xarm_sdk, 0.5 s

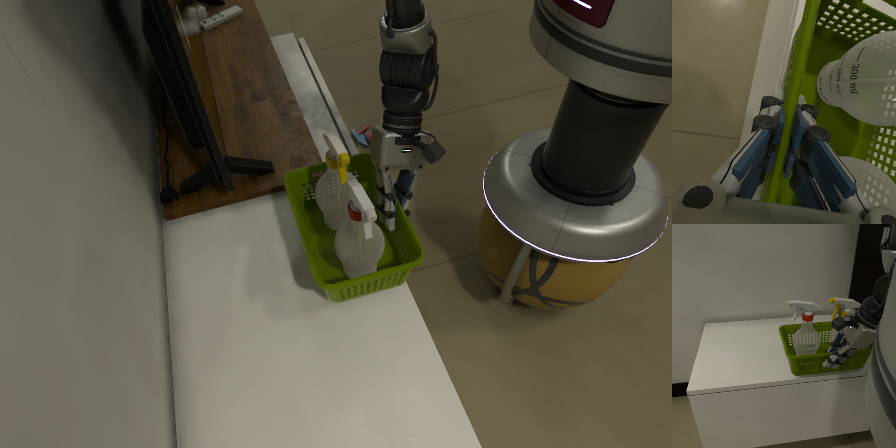R 425 36 63, 22 37 -90, 97 0 24, 5. Camera 628 545 715, -12 -62 -77, -96 28 -7
arm.set_servo_cartesian([425.2, 35.9, 62.7, 164.8, -21.2, 95.8])
arm.set_gripper_position(39)

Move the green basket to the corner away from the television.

arm.set_servo_cartesian([425.9, 35.6, 75.0, 164.6, -21.2, 95.9])
arm.set_gripper_position(3)
